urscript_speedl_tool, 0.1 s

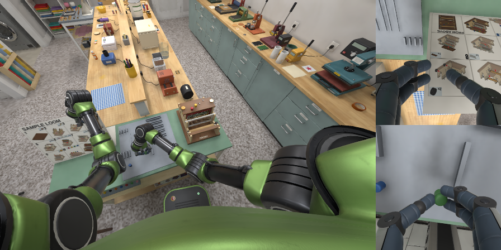R -286 814 281, 0 100 -2, 82 1 57, 8, tips 0 -12 144, 12 11 146, -12 14 146. L -586 643 415, -10 98 14, -95 -6 -31, 21, tips 0 20 145, 12 -19 147, -12 -19 147. Base. Camera 899, 0 85 52, 100 0 0

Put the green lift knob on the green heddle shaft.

speedl(in_tool([0.098, 0.229, -0.121, 0.00, -0.01, 0.73]), a=5) # right
rq_move(255) # right
set_thumb([0.000, 0.000, 0.000]) # right
set_index([0.000, 0.000, 0.000]) # right
set_middle([0.000, 0.000, 0.000]) # right
speedl(in_tool([0.000, 0.000, 0.000, 0.00, 0.00, 0.00]), a=5) # left
rq_move(211) # left
set_thumb([0.000, 0.000, 0.000]) # left
set_index([0.000, 0.000, 0.000]) # left
set_middle([0.000, 0.000, 0.000]) # left
set_base([0.000, 0.000, 0.00])
